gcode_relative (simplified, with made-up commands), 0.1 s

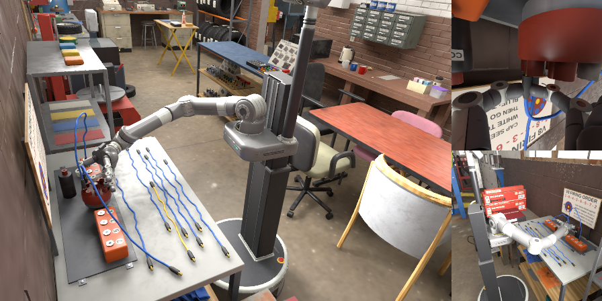R 817 31 140, 72 65 -24, -67 74 1, 8, tips 0 -17 156, 30 126 156, 0 14 159, -30 126 155. Base. Camera 765 1181 904, -39 -77 -50, -91 41 7

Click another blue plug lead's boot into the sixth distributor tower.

G91 G1 X0.1 Y0.0 Z-3.6 A0.0 B0.0 C0.0 S0.0
